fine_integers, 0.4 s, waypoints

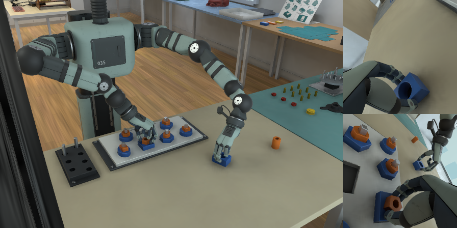R 459 4 49, 0 2 -100, 58 81 2, 27, tips 12 19 105, 20 58 106, 5 58 105, -9 36 49. L 658 209 28, 0 0 -100, -40 91 0, 36, tips 13 -13 105, 20 -62 106, 6 -62 106, -8 -34 55. Base. Camera 1344 -406 698, -75 44 -49, 50 87 1
45861,416,4939,-9625,-29837,-298,2666,1244,1885,10470,2046,5786,10560,533,5835,10543,-850,3592,4934,65792,20859,2815,-6497,30718,-17,3586,1269,-1348,10511,2022,-6185,10595,583,-6203,10622,-847,-3388,5512,0,0,0

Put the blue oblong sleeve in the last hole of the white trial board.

45820,183,6653,-9492,-29875,-293,3726,1245,1397,10466,2045,6458,10560,533,6405,10542,-847,3434,5442,65757,20827,4177,-6561,30681,-34,1891,1604,-5090,9108,1796,-4503,10055,441,-4616,9898,-847,-3390,5267,-4,1,0
